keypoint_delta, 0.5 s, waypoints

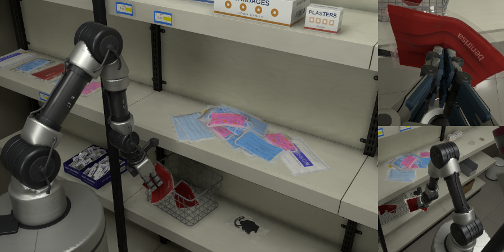R -121 948 1263, 31 90 32, 58 9 -81, 3. Camera 1270, 0 49 87, 100 0 0

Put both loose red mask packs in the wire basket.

R534619628534422581547428581
